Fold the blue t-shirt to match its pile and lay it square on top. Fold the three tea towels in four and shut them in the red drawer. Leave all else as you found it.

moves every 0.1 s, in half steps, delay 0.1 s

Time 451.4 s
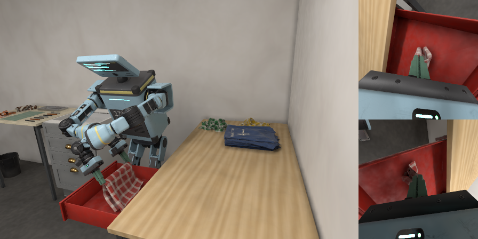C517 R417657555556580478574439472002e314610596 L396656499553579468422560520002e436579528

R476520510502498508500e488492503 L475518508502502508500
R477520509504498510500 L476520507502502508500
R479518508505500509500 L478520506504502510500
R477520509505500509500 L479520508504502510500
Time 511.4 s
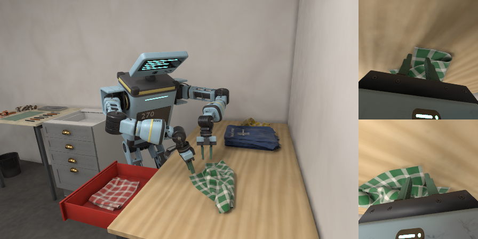C517 R508653514526596507471500596033e419580511 L530653545498596474600500492033e567577625

R500514500 L500516500
R500514500 L500516500
R500514500 L500514500
R500512500 L501510502e498498497
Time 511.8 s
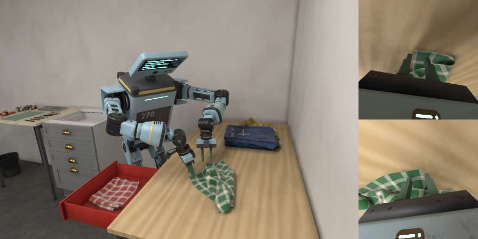C517 R508656514526596508471500596033e419582511 L530656545497596474600500491033e567580624

L501506502
hold
hold
hold
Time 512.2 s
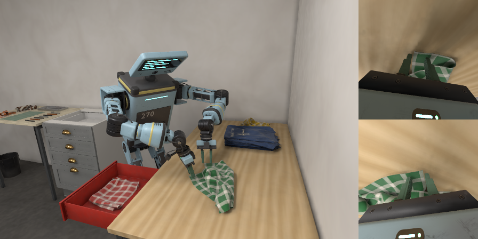C517 R508658514526596508471500596033e420583512 L530658545497596474600500491033e567579624

R500500500
R500502500 L500502500
R502506499 L501504497
R503508501 L501506497
R503506501 L499506498
R500506500 L499504498
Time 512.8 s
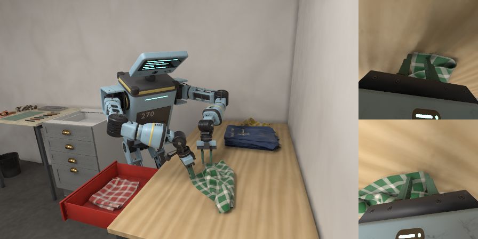C517 R508659514526596508471500596033e420583512 L530659544497596474600500491033e566580624

R500506500 L499504498
hold
hold
R500502500 L500502500
R500504500 L500504500
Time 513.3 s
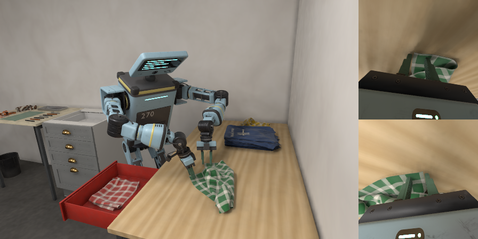C517 R509659514526596507471501596033e420584512 L530659544498596474600500491033e566580623

R501506502
hold
L500506500
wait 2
R500506504501500502491 L497506499501500502491
R500506507 L493506500
R498506508501498502491 L491506501
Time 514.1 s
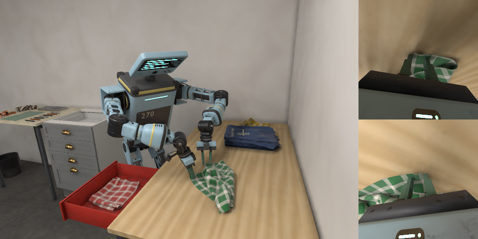C517 R509659514526596507472501596025e421584512 L530659544498596474600500491024e566581623

R496506509 L489506502500500500491
R496506509502500499492 L489506502
R496506509 L491506501501502502493
R496506509501500502496 L491506501
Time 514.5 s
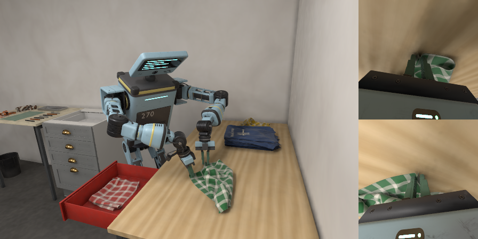C517 R508659516526596507471501596011e420584512 L528659544498596473600499491009e566581623

R496506509 L491506501501500502497
R497506507501500502497
L498506501500500500497
hold
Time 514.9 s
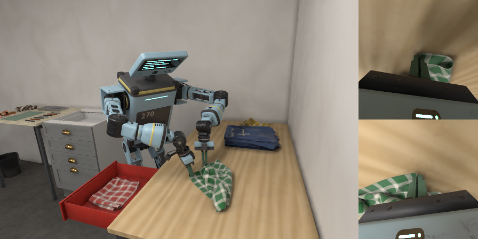C517 R508659517526596507471501596003e420584512 L527659544497596473600500490002e565581622

hold
hold
R497496502501498502500 L497496507503502501500
R494484501503496501500 L495484510503506501500
R494472501501496502500 L496472509501508502500
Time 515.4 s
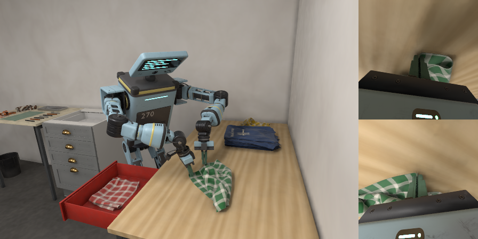C517 R507659517525597508470500595003e419583511 L526659545497597474599500489002e566580623

R494466501501496502500 L499468510503510501500
R492464502501496502500 L503466512503510501500
R489464502499496503500 L504464514502512499500
R489460502498494504500 L507460515503514498500
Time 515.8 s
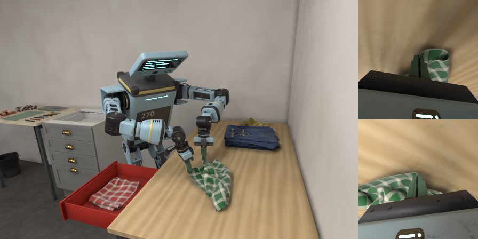C517 R506652518524597509468499595003e418580511 L526652547495597476599501483002e567577625

R488456503498492504500e492468495 L510456517506516499500
R485452502498492504500 L517450516505518497500e509464515
R483446503496492505500 L520446518505522497500e509462518
R482442504496490505500 L524442520505524497500
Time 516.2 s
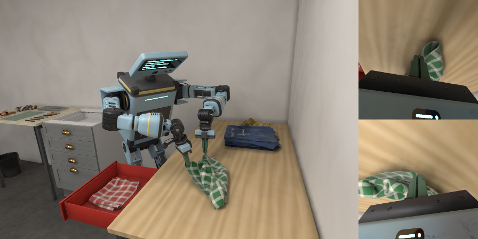C517 R503642518521597508463501593003e416574510 L529642551494598479596499471002e569571628

R483438506494490506500 L529440520506524494500
R478440506494490506500 L530440522506524491500
R478436506494490506500 L529436520505524492500
R478436506493490507500 L527436521505524492500
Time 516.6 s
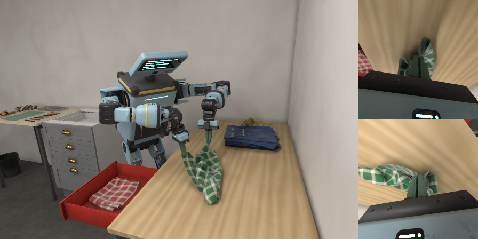C517 R498627519517598505455503589003e412564509 L536627556495599484587497451002e572562635

R480436505491490505500e490456504 L525436522505522492500e504462521
R480436505493492504500e486454504 L521436522503518493500
R480438505495494503500 L515438521503516493500
R481438507495494503500 L510438520502516492500
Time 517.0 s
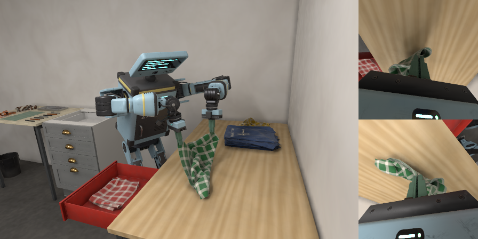C517 R494613520513599500449507586003e409555510 L541612561498599487578493438002e572554640

R482440509493494504500 L506440522502514492500
R483438510492496502500 L505436523500512493500
R484436512494496501500 L505436523501510495500
R482434513494496501500e489460509 L505436523500510493500e496486509
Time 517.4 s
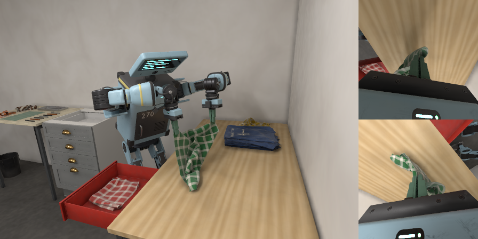C517 R490599522512599495446510583003e407548511 L543598565503599488571490430002e572548644

R481436511494496501500e488458512 L504436521500512493500e494468518
R482436513494496501500 L504436521500510493500e491458520
R483434515494496501500 L503434520500508493500e492464517
R483440515494496501500 L503442520500508493500e492472514
